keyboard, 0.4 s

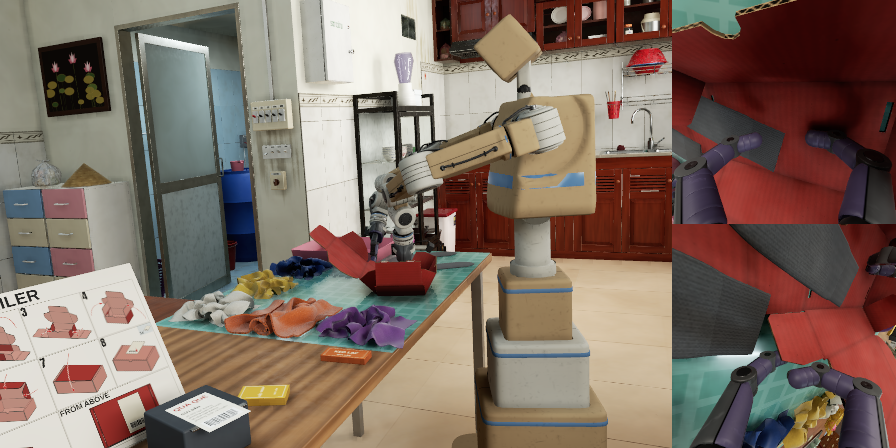R 90 453 1928, -21 79 -58, -5 -60 -80, 0, tips 0 0 146, 0 11 108. L 181 473 1740, 5 94 34, -16 34 -93, 44, tips 0 30 131, 0 -31 131. Base. Camera 1287, -1 16 99, 100 7 0

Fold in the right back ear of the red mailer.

R> d40 r16 s16 k3 q1 j1 L> z3
